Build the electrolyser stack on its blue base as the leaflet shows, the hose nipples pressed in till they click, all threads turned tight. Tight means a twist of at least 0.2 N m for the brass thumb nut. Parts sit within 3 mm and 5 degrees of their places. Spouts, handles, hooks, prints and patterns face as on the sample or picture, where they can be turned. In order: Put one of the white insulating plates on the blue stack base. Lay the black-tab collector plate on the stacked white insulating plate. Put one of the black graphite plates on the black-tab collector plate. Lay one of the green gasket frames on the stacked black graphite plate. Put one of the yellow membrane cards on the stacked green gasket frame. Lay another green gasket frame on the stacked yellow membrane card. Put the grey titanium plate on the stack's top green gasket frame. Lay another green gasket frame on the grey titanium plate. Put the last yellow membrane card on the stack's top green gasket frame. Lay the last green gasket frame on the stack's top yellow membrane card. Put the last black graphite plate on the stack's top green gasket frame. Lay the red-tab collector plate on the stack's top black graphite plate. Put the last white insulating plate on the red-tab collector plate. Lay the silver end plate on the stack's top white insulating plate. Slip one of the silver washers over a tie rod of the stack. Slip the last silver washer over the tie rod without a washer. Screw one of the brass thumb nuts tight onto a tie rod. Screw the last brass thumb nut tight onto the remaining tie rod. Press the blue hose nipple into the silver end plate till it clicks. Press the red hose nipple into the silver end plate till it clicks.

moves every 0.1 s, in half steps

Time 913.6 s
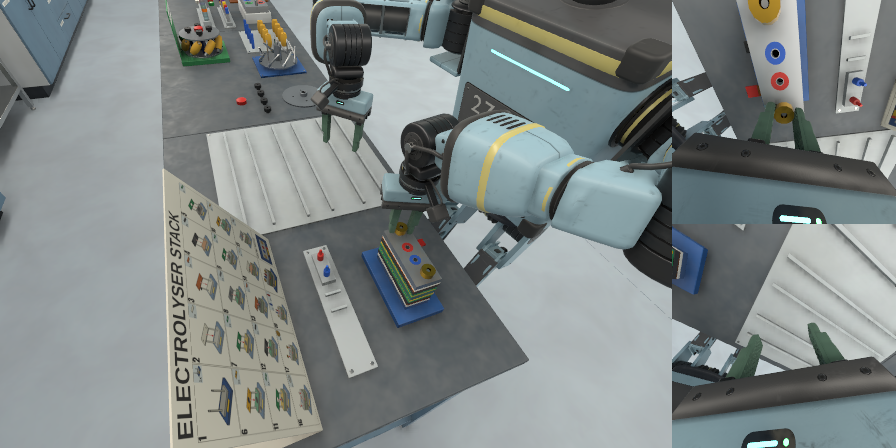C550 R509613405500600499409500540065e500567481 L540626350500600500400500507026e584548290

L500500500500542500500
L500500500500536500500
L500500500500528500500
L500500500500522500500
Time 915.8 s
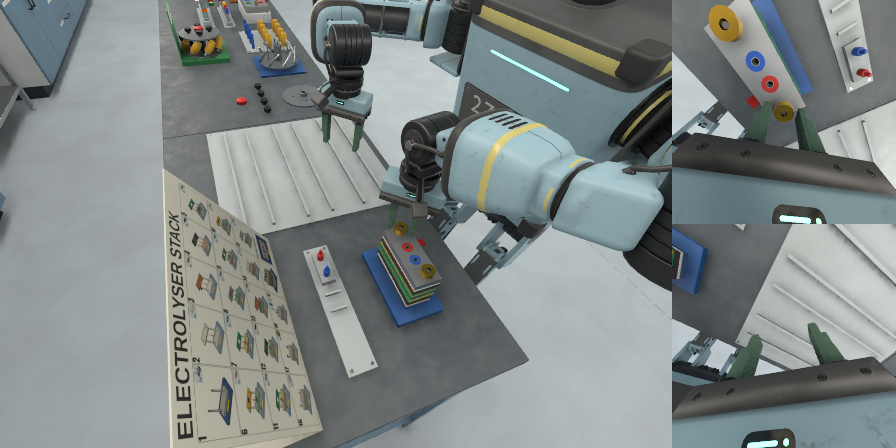C550 R509613405500600499409500540065e500567481 L540624350500600500408500539034e585548290

L457466487500532500500e495484509
L438478480500554500500e486500513
L431490476500570500500e482514515
L429500475500578500482e477520519
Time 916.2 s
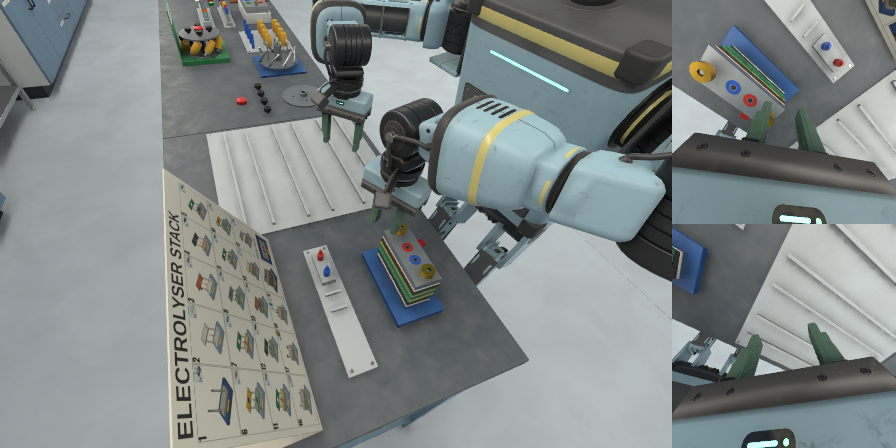C550 R509613405500600500409500540065e500567481 L529619346500600501427500568034e582547292

L428506477500582500500e475522523
L432522477500582500500e473530523
L436530479499582502500e473532526
L444544481499582502500e474538524
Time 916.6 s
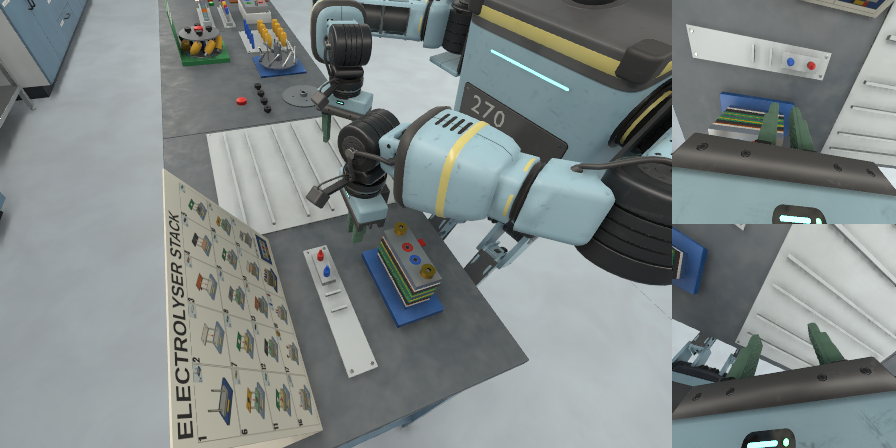C550 R509613405500600499409500540065e500566481 L514622341500600501478499598016e577553298

L453556485500580500500e477542524
L466560487500568500500
L476548493499550502500
L486540496499530502500
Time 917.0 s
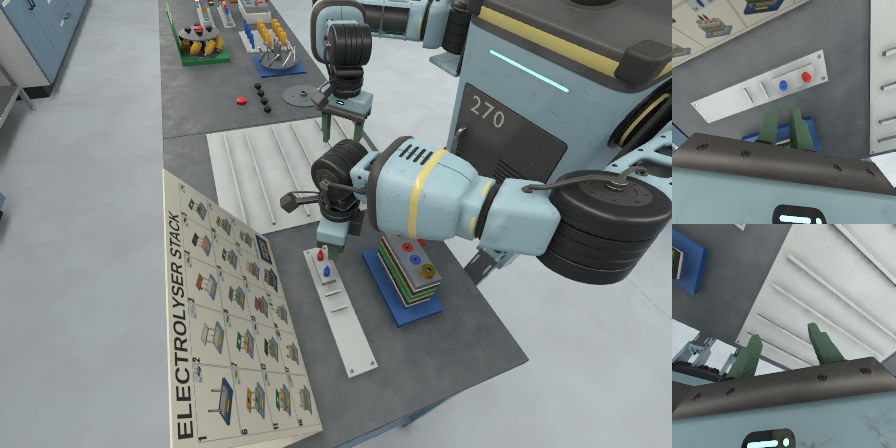C550 R509613405500600499409500540065e500567481 L506634339501600501527499596016e573562302

L492532498499514502500
L495524497
L495516497
L497510501
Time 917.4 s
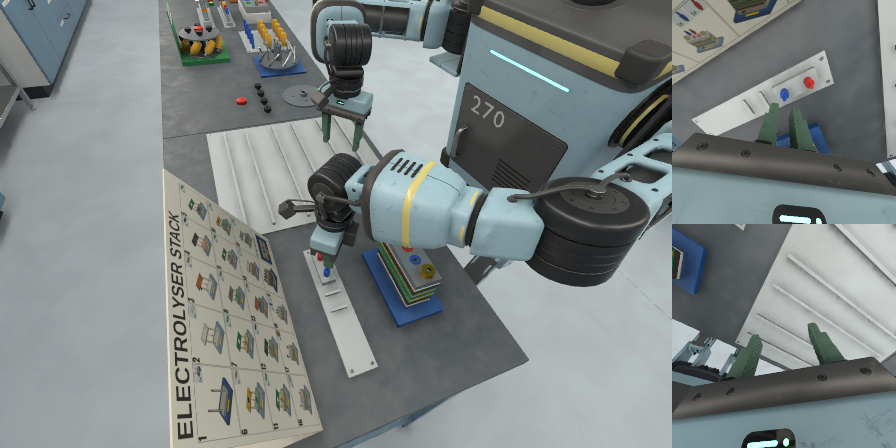C550 R509613405500600499409500540065e500567481 L505639338500600500533500594016e572565304

L499506502
L500502500
hold
hold
hold
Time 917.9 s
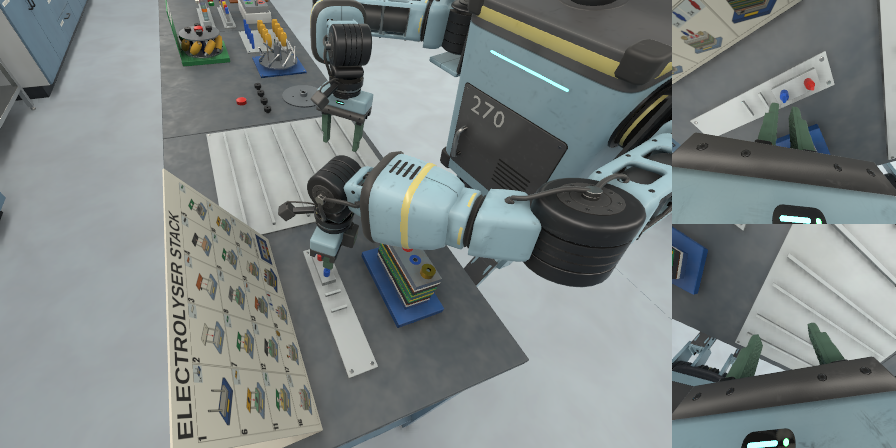C550 R509613405500600499409500540065e500567481 L505640338500600500533500594016e572566304

L497508501
L495520501
L495530501
L495534501
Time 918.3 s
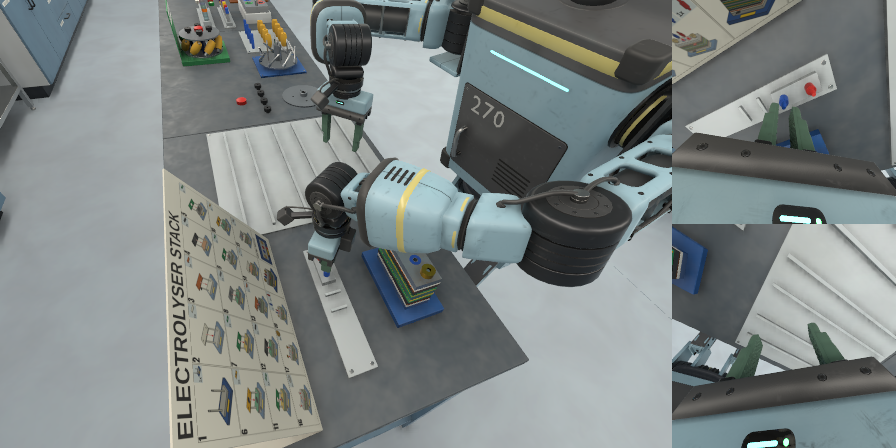C550 R509613405500600499409500540065e500567481 L504645338500600500533500594016e571568305

L496530500
L498520499
L500510500
L502504501502500501484
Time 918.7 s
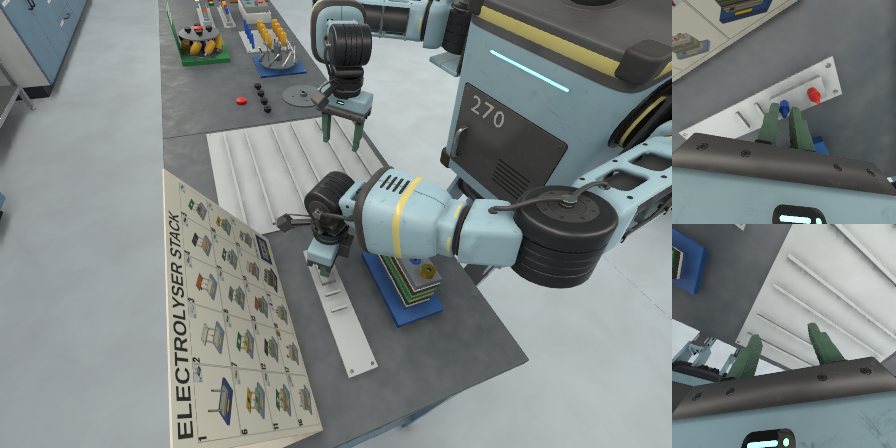C550 R509613405500600499409500540065e500567481 L504649338500600500533500594016e571571306

hold
hold
hold
L500498500
L500488500e496486502
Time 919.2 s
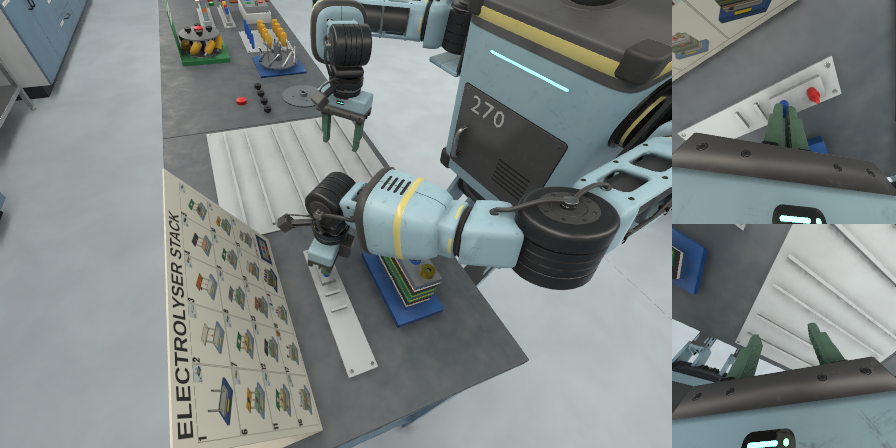C550 R509613405500600499409500540065e500567481 L504648338499600501533499594006e571571306

L500474500
L500452500500498500500
L507436500499492497500
L523418497501478498500
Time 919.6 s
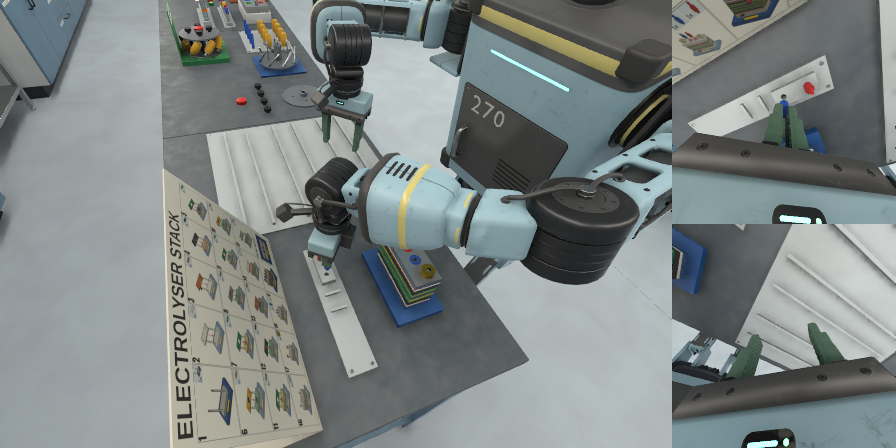C550 R509613405500600499409500540065e500567481 L504639339500600501531499595006e571565304

L544412496500464500500e531440458
L568418491500456500500e545438447
L587432490501454498500e555446442
L598448490501454498500
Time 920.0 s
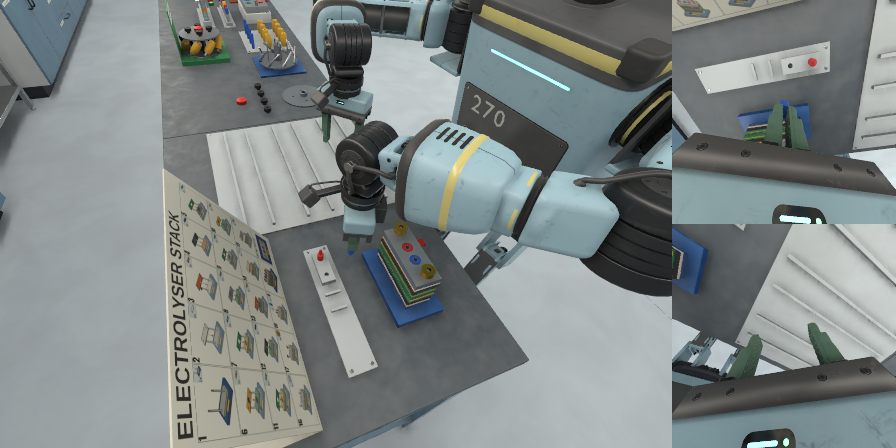C550 R509613405500600499409500540065e500566481 L517622337499600501501499600006e580553294

L601460489501454498500
L597472489501458498500
L587486490499464497500
L570496492498474499500
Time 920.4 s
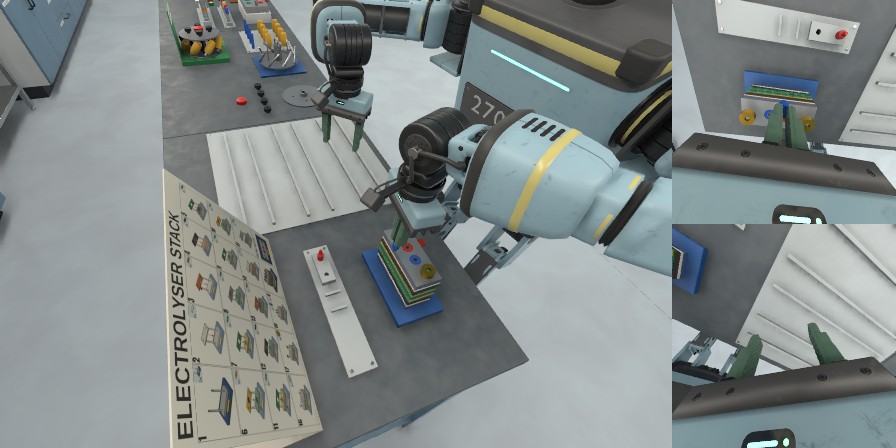C550 R510613405500600499409500540065e500567481 L537615335499600501471499596006e594548283

L552504493500486500500e536492477
L534508497501494498500
L522512499
L512516500
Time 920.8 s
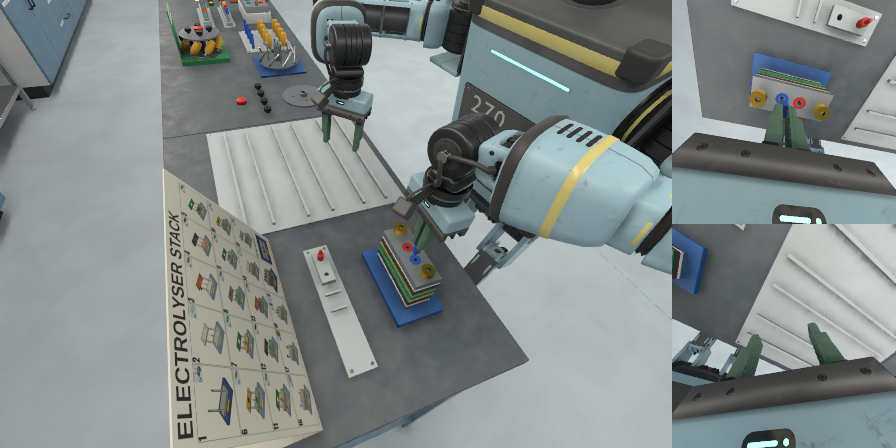C550 R509613405500600499409500540065e500567481 L546616334500600501464499593006e599547279

L505514499
hold
L500502500
hold
hold
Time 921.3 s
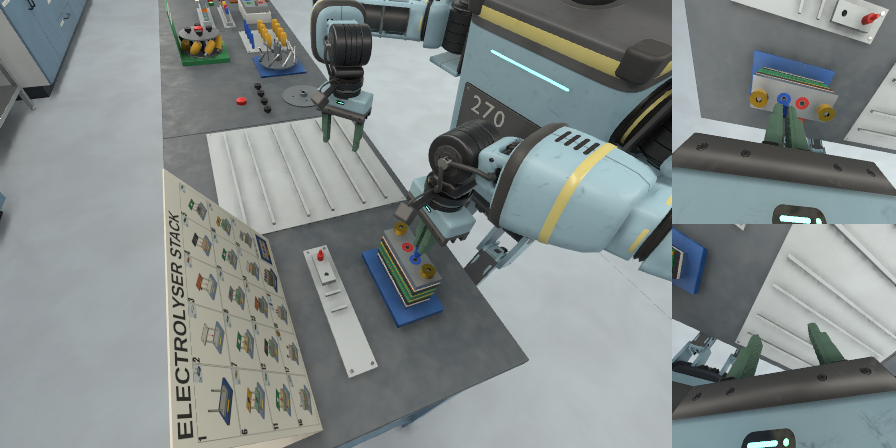C550 R509613405500600499409500540065e500567481 L546618334500600501465499593006e599548279

hold
L500502500
L500506500
L502510501
L502512501
